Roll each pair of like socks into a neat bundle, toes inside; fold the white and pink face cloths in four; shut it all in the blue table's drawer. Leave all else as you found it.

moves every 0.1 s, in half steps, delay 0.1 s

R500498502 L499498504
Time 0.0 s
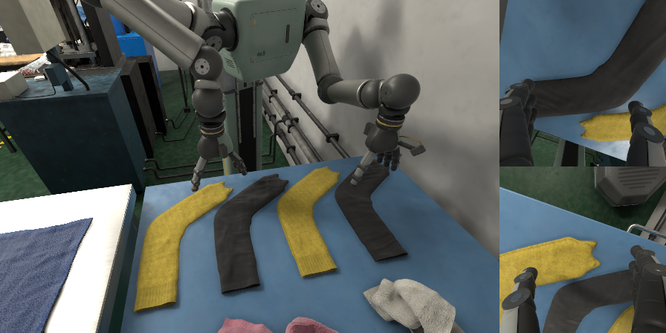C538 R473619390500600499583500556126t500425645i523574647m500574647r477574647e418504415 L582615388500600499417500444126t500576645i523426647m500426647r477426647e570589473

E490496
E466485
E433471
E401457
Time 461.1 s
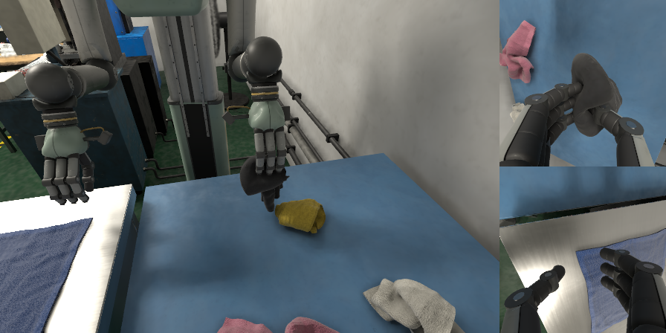C538 R408598352507593463514462409050t500465645i523532646m500533647r477533646e382568457 L514591366505592462484538591012t500513645i523490646m500484648r477490646e496568471

Li500502499 B514554541
Lm500508497 B514557544
Lt500494497 B513555543
B512550539
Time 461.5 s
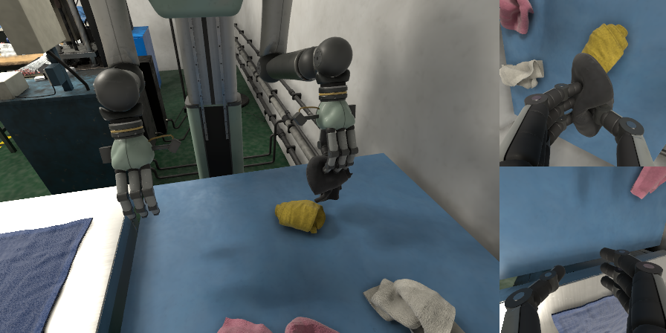C538 R452598342510593464526463411050t500465645i523532646m500533647r477533646e409568444 L555592370508593463472537588012t500513645i523490646m500484647r477489646e521568473

Lt500493497 B511542533
Lt500492497i500503499r500503499 B508529523
L493496500501500498500t500490496m500509497r500504498 B504514512
Li500504499r500504499
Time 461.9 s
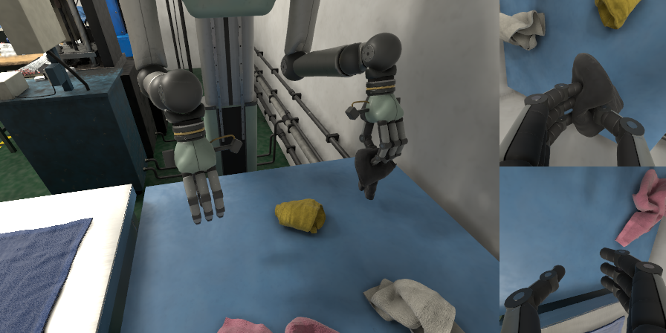C538 R476598340513593465533463413050t500465645i523532646m500533647r477533646e426568439 L577592375511593464466537586012t500513644i523490646m500484647r477489646e536568475

hold
hold
hold
Lt500491497i500503499
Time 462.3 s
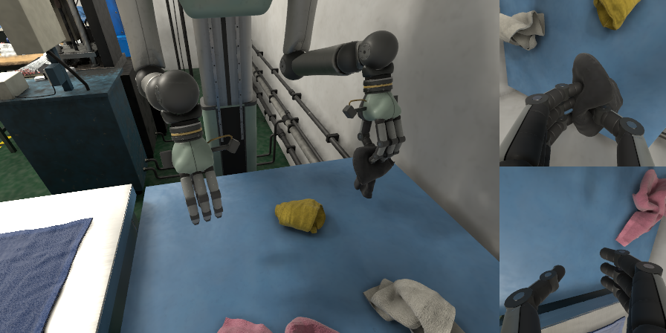C538 R473598340514593465532462413050t500465645i523532646m500533647r477533646e425568439 L574591376512593464466538586012t500513644i523491646m500484647r477490646e536568475

Lt500492497i500502499r500503499
hold
Lm500508498r500502499
Lt500493497i500502499
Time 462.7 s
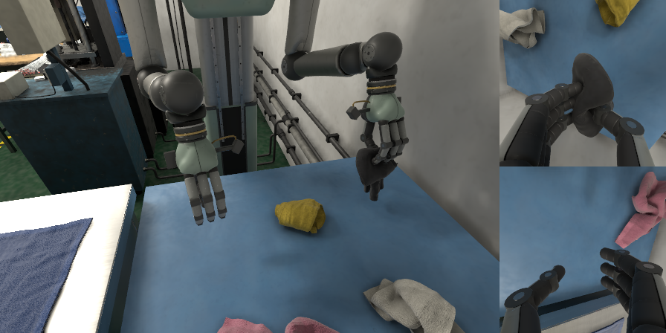C538 R475598340513593465533462413050t500465645i523532646m500533647r477533646e426568438 L576592375512593464466537586012t500513644i523490646m500484647r477489646e536568475

hold
hold
Li500502499 E498500
E485500
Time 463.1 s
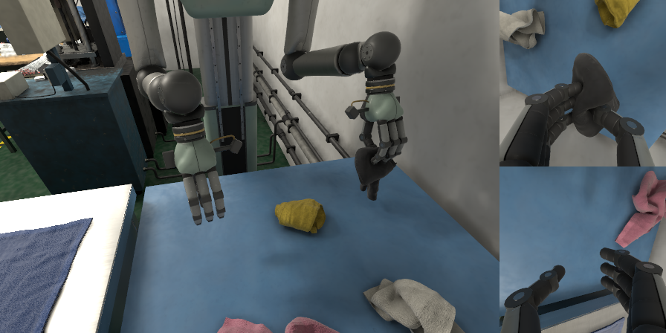C538 R475598340513593465533462413050t500465645i523532646m500533647r477533646e426568438 L575592375512593464466537586012t500514644i523490646m500484648r477489646e536568475

E461500
E441500
E438500
E456500
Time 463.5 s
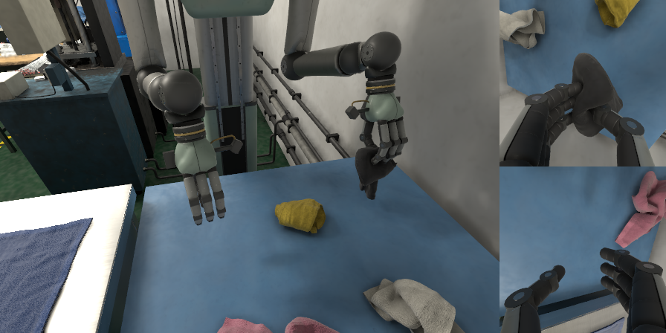C538 R475598340513593465533462413050t500465645i523532646m500533647r477533646e426568438 L575592375512593464466537586012t500514644i523490646m500484648r477489646e536568475

hold
hold
hold
hold
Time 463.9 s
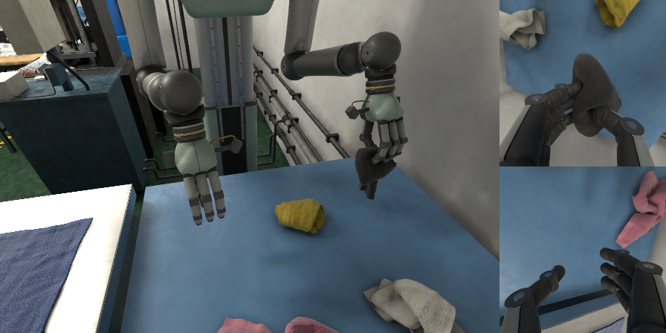C538 R475598340513593465533462413050t500465645i523532646m500533647r477533646e426568438 L575592375512593464466537586012t500514644i523490646m500484648r477489646e536568475

hold
hold
hold
hold
